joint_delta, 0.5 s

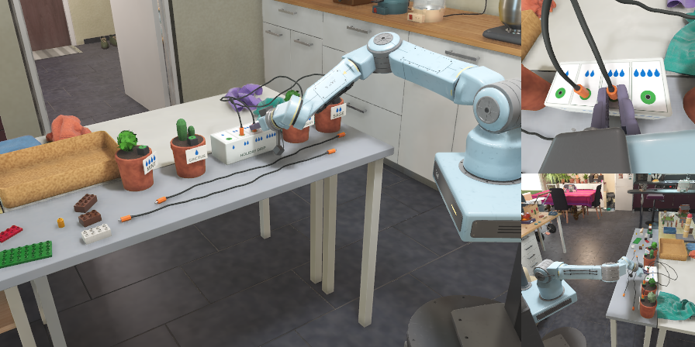R joints 58 82 68 99 50 -82 -51, 693 -276 854, 70 -56 -45, -63 -78 0, 12. Torso joints 507. Base. Camera 536 1239 1484, 8 -88 -46, -100 -7 -4

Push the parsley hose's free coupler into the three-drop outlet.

R499509495491504517493488 T499 B500500500
